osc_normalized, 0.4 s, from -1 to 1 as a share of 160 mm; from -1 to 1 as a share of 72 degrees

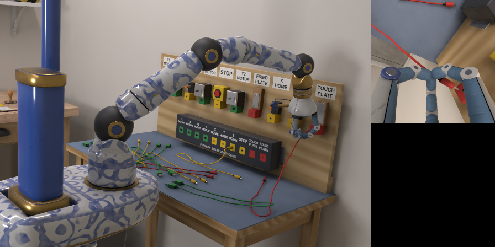R 656 -236 206, 24 2 -97, 97 5 24, 1, tips 0 -11 131, 8 1 135, -6 0 134. Base. Camera -678 -1105 582, 66 72 -23, 75 -66 7

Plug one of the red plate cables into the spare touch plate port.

[0.019, 0.012, 0.012, 0.000, 0.000, 0.000, 1.00, 0.000, 0.000, 0.000, 0.000, 0.000, 0.000, 0.000, 0.000, 0.000, 0.000, 0.000, 0.000]
